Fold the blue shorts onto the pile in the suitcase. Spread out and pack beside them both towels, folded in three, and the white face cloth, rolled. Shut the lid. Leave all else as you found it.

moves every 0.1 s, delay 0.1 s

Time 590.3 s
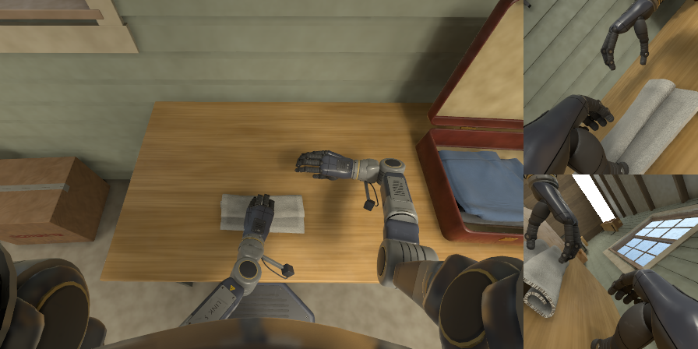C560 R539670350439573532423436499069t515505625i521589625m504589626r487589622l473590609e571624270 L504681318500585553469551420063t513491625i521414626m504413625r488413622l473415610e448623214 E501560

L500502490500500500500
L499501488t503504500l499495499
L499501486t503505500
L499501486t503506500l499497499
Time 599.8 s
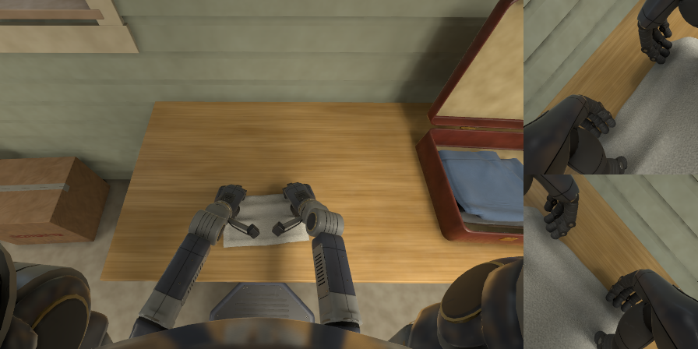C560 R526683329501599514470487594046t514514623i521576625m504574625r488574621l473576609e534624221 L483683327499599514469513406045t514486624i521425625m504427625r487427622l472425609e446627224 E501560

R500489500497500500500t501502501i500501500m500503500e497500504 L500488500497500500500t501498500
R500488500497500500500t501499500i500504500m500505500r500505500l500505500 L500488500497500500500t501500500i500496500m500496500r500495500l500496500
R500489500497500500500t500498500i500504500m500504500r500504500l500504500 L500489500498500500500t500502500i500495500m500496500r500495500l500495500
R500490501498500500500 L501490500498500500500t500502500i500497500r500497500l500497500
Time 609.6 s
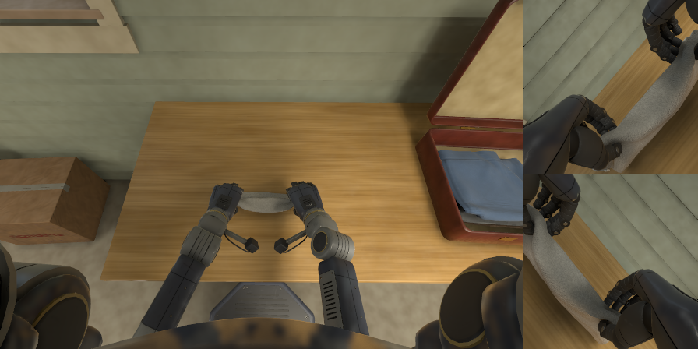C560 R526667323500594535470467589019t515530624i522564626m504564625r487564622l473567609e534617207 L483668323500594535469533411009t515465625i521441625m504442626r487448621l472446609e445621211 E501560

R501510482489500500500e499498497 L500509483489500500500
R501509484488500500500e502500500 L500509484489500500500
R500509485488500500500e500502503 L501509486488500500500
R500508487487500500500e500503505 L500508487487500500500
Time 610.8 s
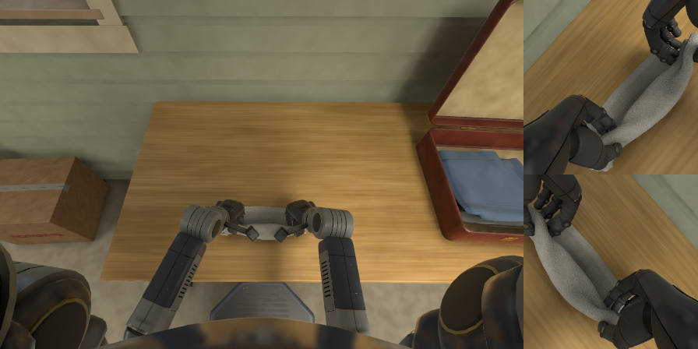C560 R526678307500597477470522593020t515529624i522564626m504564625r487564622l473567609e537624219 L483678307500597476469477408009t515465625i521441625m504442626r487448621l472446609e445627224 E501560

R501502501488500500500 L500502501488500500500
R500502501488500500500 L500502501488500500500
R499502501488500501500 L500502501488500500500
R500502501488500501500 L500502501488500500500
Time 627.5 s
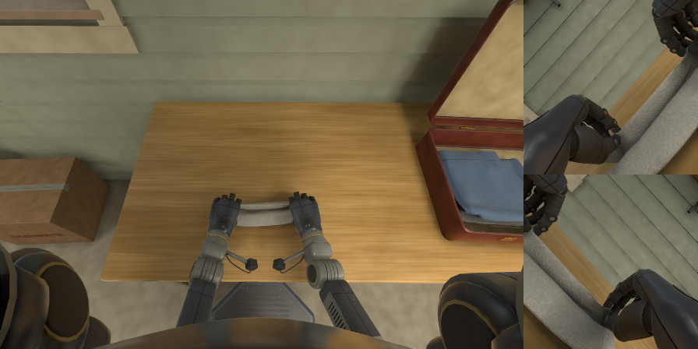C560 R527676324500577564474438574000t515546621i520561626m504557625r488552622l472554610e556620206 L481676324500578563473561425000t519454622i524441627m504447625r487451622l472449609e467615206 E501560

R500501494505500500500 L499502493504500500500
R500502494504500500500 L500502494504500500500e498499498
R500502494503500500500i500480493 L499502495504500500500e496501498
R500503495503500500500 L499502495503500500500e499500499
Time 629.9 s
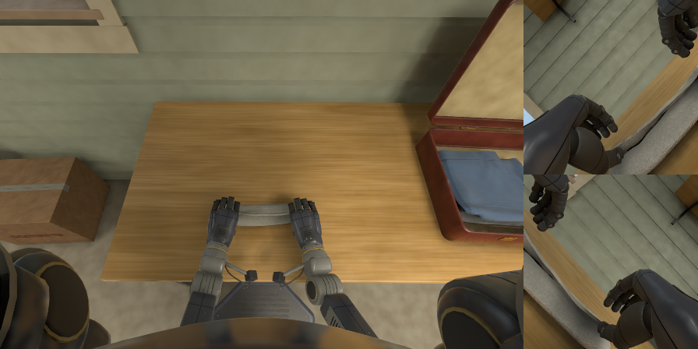C560 R527675319500570571475431568023t515528624i521565625m504566625r488566622l473568609e560618204 L480674320500571571474569432023t515472624i521435625m504434625r487434622l472432609e469613204 E501560

R499500492492500500500 L500499493493500500500
R500500491492500500500t500498500i500502500m500501500r500501500l500501500 L500499492492500500500i500498500m500498500r500498500l500498500
R500500492492500500500t500499500r500501500 L501500491492500500500t500501500
R500500492492500500500t500499500m500501500r500501500l500502500 L500500492492500500500t500501500i500499500
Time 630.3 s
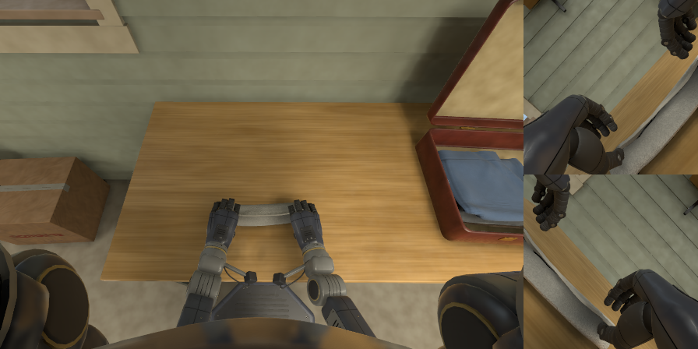C560 R527675315500580561475441577027t515526624i521568625m504568625r488568622l473570609e557615199 L481674316500579561474559424027t515474624i521432625m504432625r487432622l472430609e466611200 E501560

R500500492490500500500r500501500l500501500 L500501493490500500500
R499502493488500500500t500499500i500501500m500501500r500501500l500501500 L500502493488500500500t500501500i500499500m500499500r500499500l500499500
R499503494488500500500 L500503494488500500500
R500503494488499500500t500499500m500501500r500501500l500501500 L500503495488500500500t500501500i500499500
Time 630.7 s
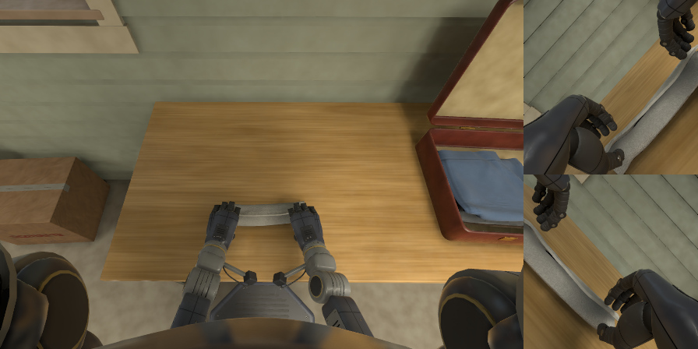C560 R527677312500589547475455586028t515525624i521569625m504569625r488569622l472571609e550613197 L480676312500588547474546415028t515475624i521431625m504431625r487431622l472429609e460610198 E501560

R500503495489500500500 L500503495488500500500
R500502496490500500500t500499500i500501500m500501500r500501500l500501500 L500502496490500500500t500501500i500499500m500499500r500499500l500499500
R500501496492500500500 L500500496492500500500
R500500496494500500500t500499500r500501500l500501500 L500500496494500500500t500501500
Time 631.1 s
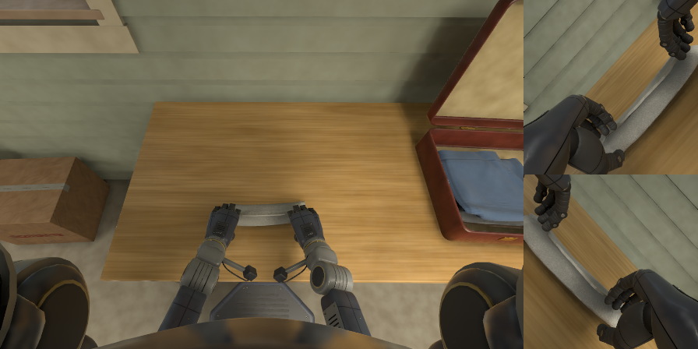C560 R527678309500594533474468591030t515525624i521570625m504570625r488570622l472572609e541612197 L481677310500594533473532409030t515475624i521430625m504430625r487430622l472428609e452613199 E501560

R500500497496500500500 L500500497496500500500
R500499498496500500500t500499500m500501500 L500499498497500500500l501499500
R500499498497500500500 L501499498497500500500
R500500498498500500500 L501500498497500500500l500499500
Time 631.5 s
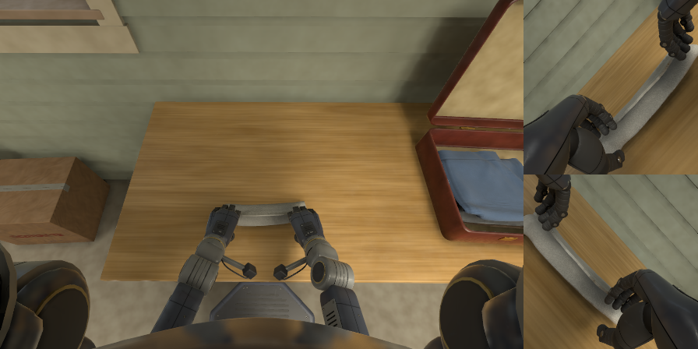C560 R527678308500596527475474593031t514524624i521570625m504570625r488571622l472572609e538611197 L480677309500596528474527407031t514476624i521430625m504430625r487430622l473427609e449613200 E501560

R500500499498500500500
hold
hold
hold
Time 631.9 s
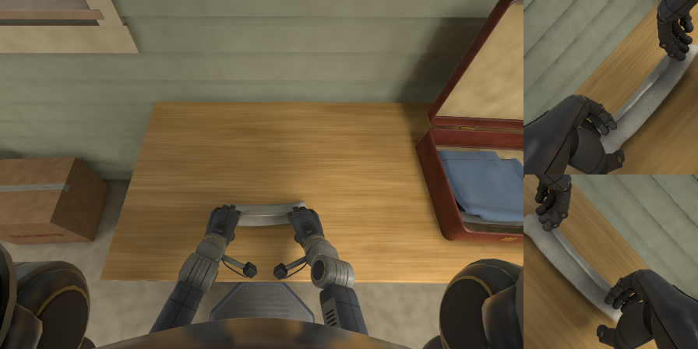C560 R527678308500597525475476594032t514524624i521570625m504571625r488571622l472572609e537611197 L481677308500596526474525407031t514476624i521430625m504430625r487430622l472427609e449614200 E501560

hold
hold
R501501500
hold
R500500500
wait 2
R500498500501500500500t501499500i500501500r500501500l500501500 L500499500t501501500i500499500m500499500r500499500
R499496501502500500500t501498500i500502500m500501500l500502500 L501497500501500500500t501502500i500498500m500498500r500498500l500499500
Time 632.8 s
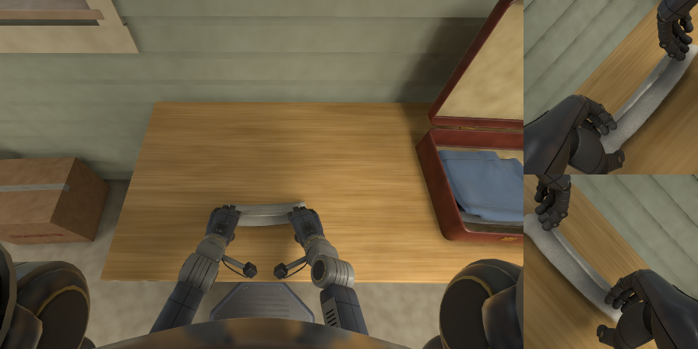C560 R527678308500597525475476594032t514524624i521570625m504571625r488571622l472572609e537611198 L481677308500596526474525407031t514476624i521430625m504430625r487430622l472427609e449614200 E501560

R499496501502499500500r500501500 L501496500502500500500
R499496501502499500500i500502500m500502500r500502500l500502500 L502496500502500500500t500502500r500498500l500498500
R500496502502500500500t500499500r500501500 L502497501502501500500i500499500m500499500
R500496503503500500500t500498500m500502500r500502500l500502500 L501497502502501501500t500502500i500498500m500498500l500498500
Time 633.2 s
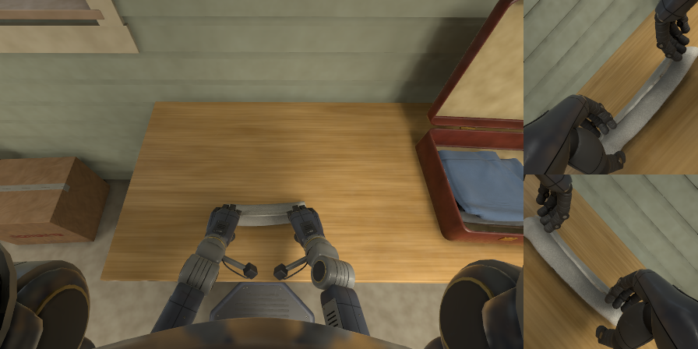C560 R527676308500596528474473593035t515522624i521572625m504572625r488572622l472574609e538611197 L481676308500596528474527408035t515478624i521428625m504428625r487427622l472426609e450613199 E501560

R499496503503499500500i500501500 L501498502503500501500r500499500
R499497504503499500500t500497500i500502500m500502500r500503500l500502500 L501498502503500500500t500503500i500497500m500497500r500498500l500497500
R500498505503500500500i500502500r500502500 L501499502502501500500i500498500
R500500505502500500500t500496500i500504500m500504500r500504500l500504500 L501500504502501500500t500504500i500496500m500496500r500496500l500496500
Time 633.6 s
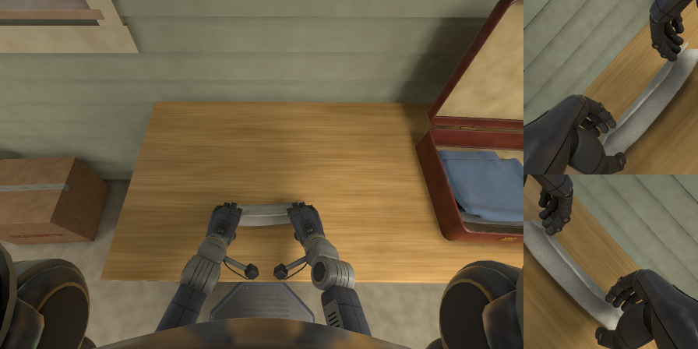C560 R526675310500595532473469591039t515520624i521573625m504574625r487575622l472576610e540611197 L482675309500595532473531409039t515480624i521426625m504426625r487426622l472424609e451612199 E501560

R499501508502500500500 L500501506502500500500
R500502510t500496500i500504500m500504500r500503500l500504500 L500502507t500504500i500496500m500497500r500496500l500497500
R500503510501500500500t500496500i500504500m500504500r500504500l500504500 L500503508501500500500t500504500i500496500m500496500r500496500l500496500
R500504509t500496500 L500504508502500500500t500504500r500496500
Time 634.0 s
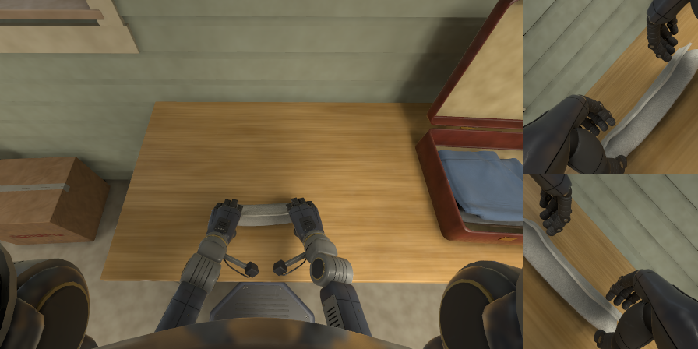C560 R526675314500594535473466590047t515516624i521578625m504578625r487578622l472581610e541613199 L482675312500594534472533410047t515484624i521422625m504422625r487422622l472420609e451614200 E501560

R500505506501500500500t500497500i500503500m500503500r500503500l500502500 L500505505t500503500i500498500m500497500l501497500
R500505503 L500505502
R500507501501500500500 L500506501i500499500
R500509501 L500508500501500500500
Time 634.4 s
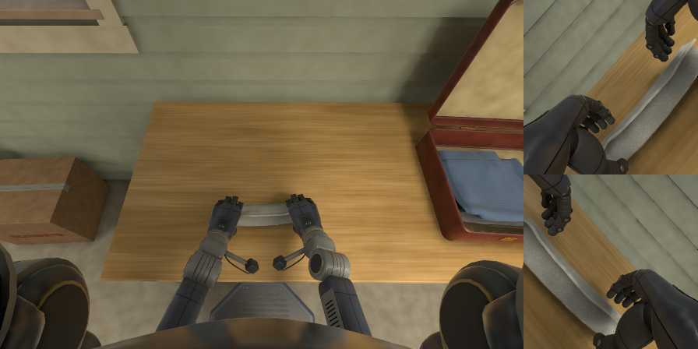C560 R526677316500593536473466590055t515512624i521582625m504582625r487582622l472584610e542616202 L482677314500593536472534410054t515488624i521419625m504418625r487418622l473415609e452615202 E501560

R500509500501500500500 L500509500
R501509500 L500510500
R500508500 L500508501
R500506500501500500500t500502500i500497500m500497500r500498500l501498500 L500506500501500500500t500497500i500503500m500503500r501502500l500503500
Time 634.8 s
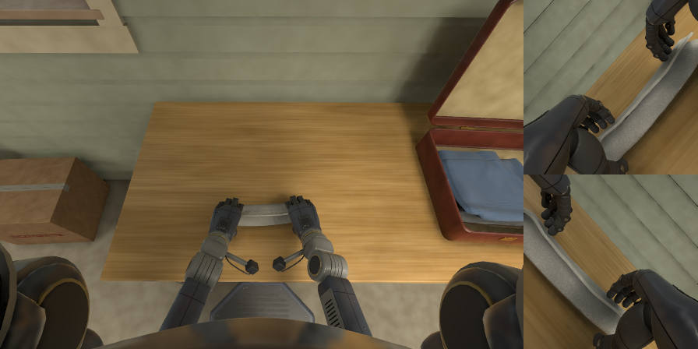C560 R526682317500593537473464589055t515512624i521582625m504582625r487582622l472584610e544617203 L482682315500593536472535411055t515488624i521418625m504418625r487418622l473415609e454616204 E501560

R500504499502500500500t500506500m500499500r500494500l501494500 L500504499502500500500t500494500m500501500r501505500l500506500
R500503498502500500500t501512499i500494500m500497500 L500503498502500500500t500497500i500503500m500503500r500503500l500502500
R500503498503500500500t502521497i499490499m501495499r500496500l500496500 L500502498503500500500t501496500i500502500m500501500r500505500l500505500
R500502498504500500500t502521496i499489499m501493499r500496500l500497500 L499502497503500500500t502488498i500507499m500504499r500504500
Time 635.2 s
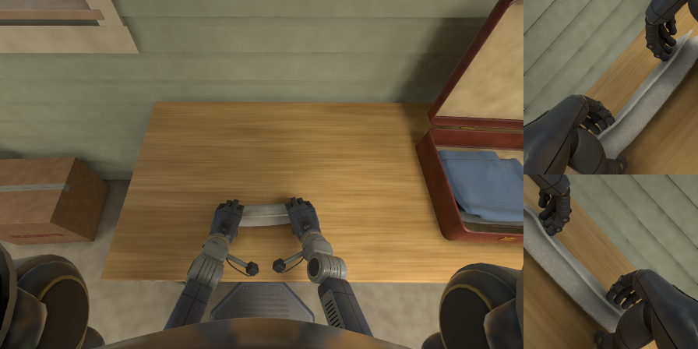C560 R526683317500592539473463589047t515518624i521578625m504580625r487577622l473579610e546617204 L482683315500592539472537411049t514484624i521421625m504420625r488422622l473420609e456616204 E501560

R501501497503500500500t502522494i500487498m500491499r500495500l500495500 L499503497503500500500t502478496i500512498m501506499r500504500l500505500
R500501497503500500500t501514496i500489498m500491499r500493500l500494500 L500502497504500500500t502478495i500513498m501508499r500504500l500503500
R500501497503500500500t500508498i500491498m500493499r500493500l500493500 L500500497504500500500t502480495i499512498m500509499r500505500l500505500
R500500498503500500500t500502500i500494499m500495500r500494500l500494500 L500500498503500500500t501484495i499512498m500509499r500507500l500506500
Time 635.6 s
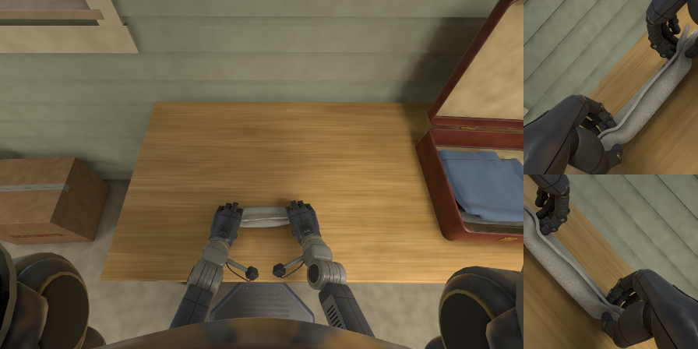C560 R526683316500590544473458587011t517542619i521566624m504570624r487572622l473573610e550617202 L482684314500590543472542414021t516465621i521432624m504426624r488426622l473425610e460614202 E501560

R500500499504500500500t499500501r500495500l500495500 L499500499503500500500i500511498m500508499r500507500l500507500
R500500500504500500500m500497500r500496500l500496500 L499500499503500500500m500506500r500506500l500506500
R500500500503500500500i500494499r500497500l500497500 L499500500503500500500t500493498m500505500r500505500l500505500
R500500500503500500500t500504499i500493499m500497500r500497500l500497500 L499500500503500500500r500504500l500504500
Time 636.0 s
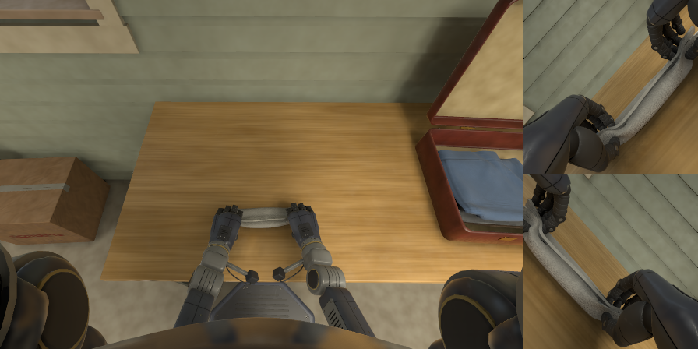C560 R526683316500587549473453584009t517541621i521564624m504566624r487565622l473567610e553617202 L482683313500588548472546416007t517458620i521436624m504435624r488435622l473433610e462613201 E501560

R500500501503500500500t500505499 L500500500503500500500t499495499i499509498r500504500l500504500
R500500501503500500500t500508497i499492498m500496499r500498500l500498500 L500500501503500500500m500503499
R500500501503500500500t500510497i499491498m500496499r500498500l500498500 L499499502503500500500m500504499l500502500
R500500501t500510496i499490497m500495499r500498500 L499499501503500500500t500492497i500510497m500504499r500502499l500502500
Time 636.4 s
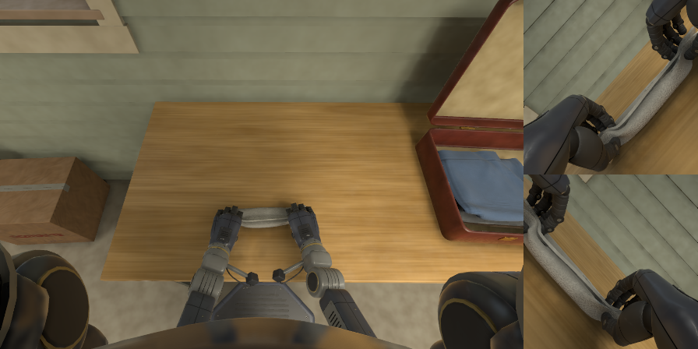C560 R526683316499585552473449582007t517541621i521563625m504564624r487562622l472563610e555617203 L482683314501586552472550418007t517458621i521436625m504437624r488439622l473438610e464613202 E501560

R500500501502500499500t501511496i500489497r500498500l500498500 L499500501i500511497m500504499
R500499501t501510497r500498500 L499500501502500500500
R500500501501500500500t500508497i500490497 Lt499493498i499510497r500501500
Rt500506498i499491498r500498499l500498500 Lr500502500l500501500
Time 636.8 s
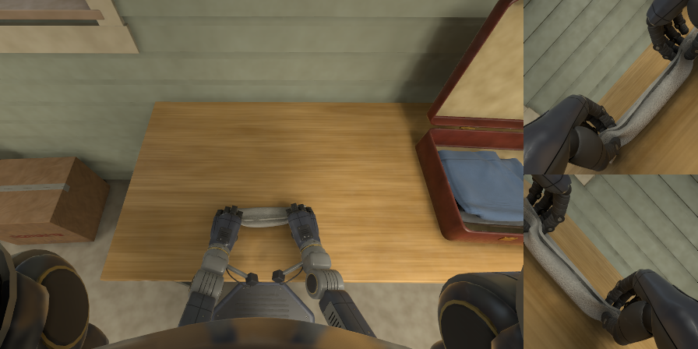C560 R526683317500584555473447580006t517542621i521563625m504563625r487559622l472561610e556618203 L482683315501584555472553420006t517458621i521437625m504438624r488441621l472439610e466613202 E501560

Rt499503499i499493498m500497499 Lt499495499i500509498
Rt499501500i500494498 Lt499496499i500508498m500503499
Rt499500501i500495499m500498500r500499500 Lt499497500
Rt499498501i500496499m500499500 Lt499499500i499507498m500502500r500501500l500501500
Rt499498501r500499500 Lt498500501i500506499
R500500500r500498500l500499500 Lt498502501i500505499r500502500l500501500
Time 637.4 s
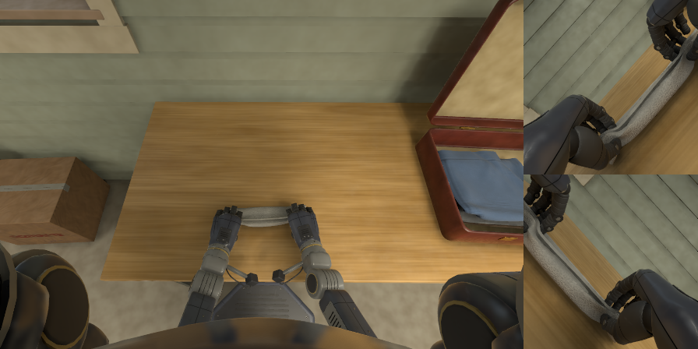C560 R526683317500583555473447580008t516538623i521562625m504562625r487558621l472559610e556618203 L482683315501584555472553420008t517461623i521438626m504438625r488443622l472441610e466613202 E501560

Rt499498501i500498500 Lt498502501i500504499l500501500
Lr500502500l500502500
Rt499498500 Lt499501500m500501500
Rt499499500 Lt499501500
Rt499499500r500501500 Li500502499r500499500l500499500
R500500500t499499500r500503500l500502500 L500500501t499501500i500502500r500497500l500496500
R500499500t499498501r500504500l500504500 L500499501499500500500t499502500i500501500r500495500l500495500
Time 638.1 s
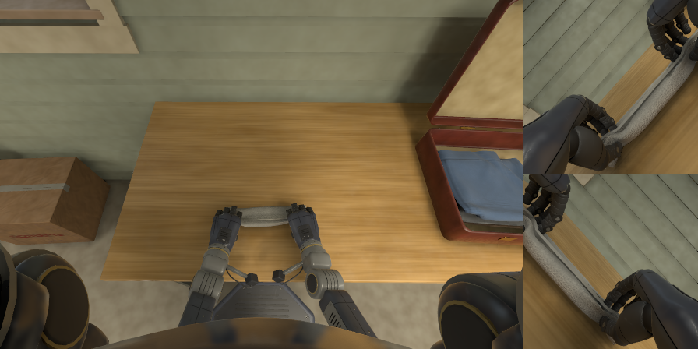C560 R526683317500583555473447580011t516536624i521561626m504561625r487556622l472558610e556618203 L482683315501583555472553420010t516464624i521439625m504439625r488445622l472443610e466613202 E501560

R500499500499500500500l500504500 L500499501l500495500
R500499500t499498501r500502500 L500499501
Lt499501500r500499500e493502500
Lt498501501i500502500e487503499
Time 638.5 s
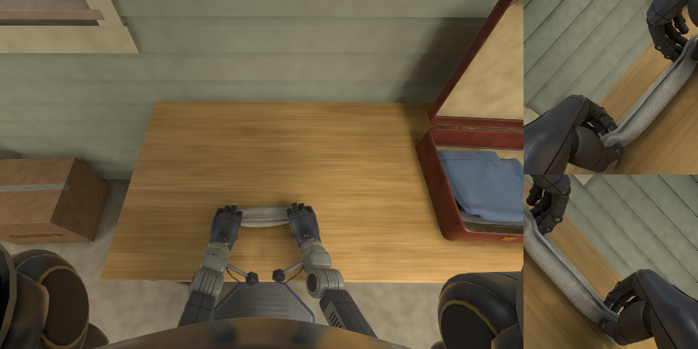C560 R526682317500584555473447581013t515533625i521561626m504561625r487560622l472562610e556618203 L482682315501584554472552419013t516467624i521439626m504439625r488440622l472437610e464613202 E501560

Le485503500
Rt500500499m500499500 Li499502499e486503500
Lt499499500e487503500
Le488503501
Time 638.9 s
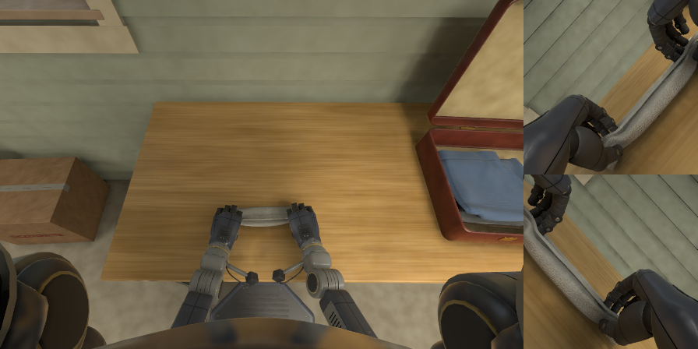C560 R526682317500584555473447581013t515533624i521561626m504561625r487561622l472563610e556618203 L482682315501584554472552419013t514468625i521440625m504440625r488439622l472437610e458614202 E501560

Le488502502
Ri499498499 Le488502502
Rm500501500r500499500 L500500500t500499499e487503502
Rt500504499i500497499m500499500r500495500l500495500e505501501 Li501501500e489502502
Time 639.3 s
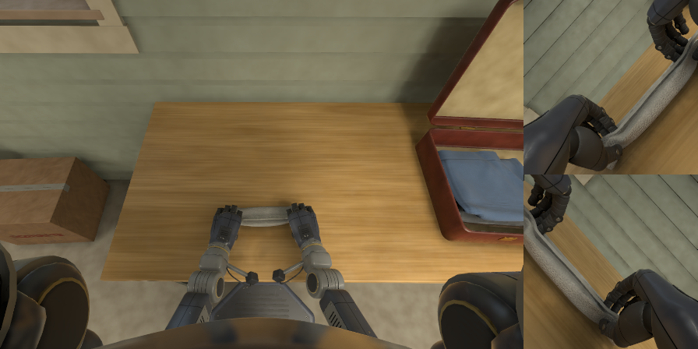C560 R526682317500584555473447581013t515533624i521560625m504561625r487561622l472563610e556618203 L482682315501584554472552419013t514467625i520440625m504440625r488439622l472437610e454615202 E501560

Rt501508498i500496499
Rt501511497i500494499m500497499e510501503
Re513501503 Lt501499500
Rt501506498r500499500l500499500e512501504
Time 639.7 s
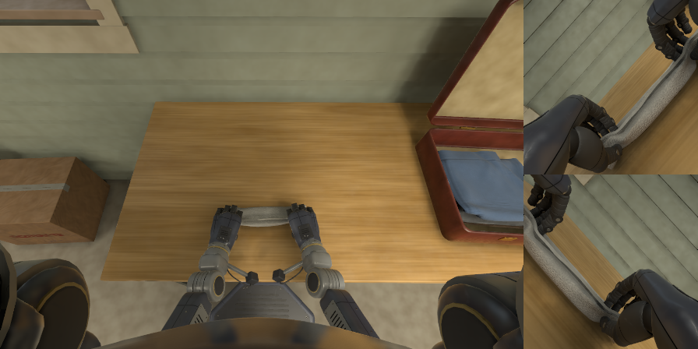C560 R526682317500584555473447581008t515537623i521559625m504560625r487556622l472558610e560618204 L482682315500584554472552419012t514467624i521440625m504440625r488439622l472437610e451616203 E501560

Rt500504499i500496499r500498500e512501504
Rt500502500i500497499m500499500l500499500e513501504
Rt500501500i500498499e513501505 Li499501500
Rt500501500e514501506
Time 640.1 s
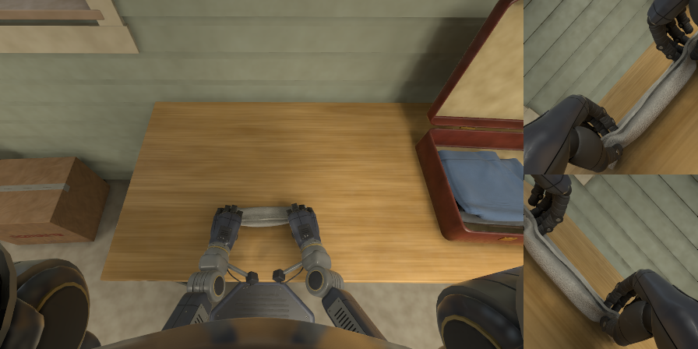C560 R526682317500584555473447581008t515536624i521559625m504560625r487555622l472557610e564618205 L482682315500584554472552419012t515467624i521440625m504440625r488439622l472437610e451616203 E501560

Ri500498500r500499500l501499500e515501507
Rt499500500e516501508 Lt500498500
Ri500498500e516501509
Re517501510
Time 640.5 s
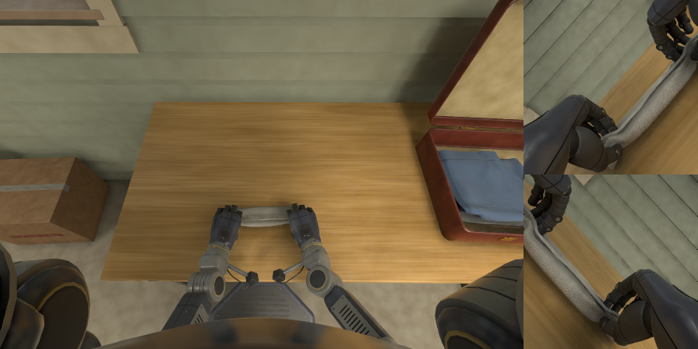C560 R526682317500584555473447581009t515535624i521559626m504559625r487554622l473556610e571619208 L482682315501584554472552419012t515467624i521440626m504440625r488439622l472437610e451616203 E501560

Rt500501500r500499500e518501512
Re518500513
Rt500501500e517500514 Li501501499
R500500500l500499500e517500516 Lt500499500
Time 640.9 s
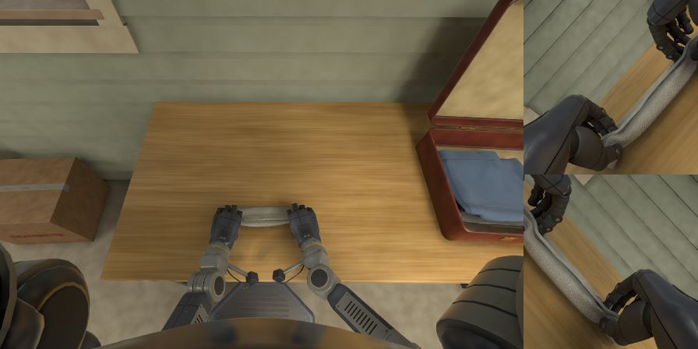C560 R526682317500584555473447581010t515534624i521559626m504559625r487554622l473556610e579619213 L482682315501584554472552419012t515466625i521440626m504440625r488439622l472437610e451616203 E501560

Re518499517
Re517499518
Re516499519
Re516499521 Lt500500499
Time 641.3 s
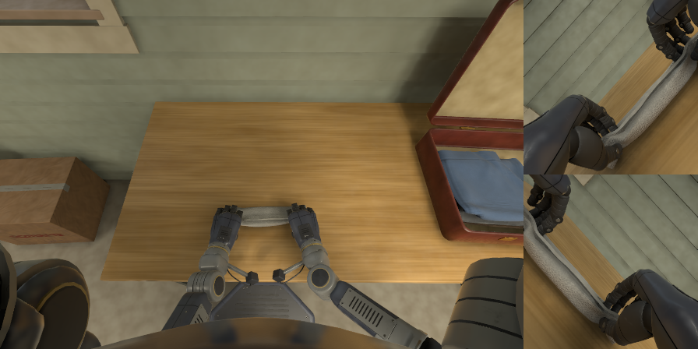C560 R526682317499584554473448581010t515534624i521559626m504559625r487553622l473555610e586619221 L482682315500584554472552419012t515466625i522440625m504440625r488439622l472437610e451616203 E501560

Re515498522 Li499501500
Re514498523
Re513497524
Re512497525 Lt500501500i500500501r500501500l500501500
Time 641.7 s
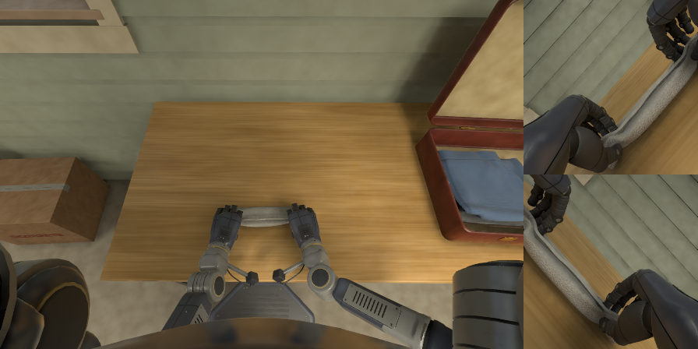C560 R526682316500584554473448581010t515534624i521559626m504559625r487553622l473555610e593618230 L482682315500584554472552419012t515467624i521440625m504440625r488439622l472437610e451616203 E501560

R500499501t500501500l500501500e508497520 L499499500t500496499i500502499r500505500l500506500
R500498501t499500500i500500499r500503500l500504500e504498509 L499498501499500500500t501491498i500504498m500502499
R500496500499500500500i500501500m500501501r500506500l500505499e502499501 L499496501t501488497i500506498m500503499
R500495500i500501500r500506500l500505499e502499498 L500495502499500500500
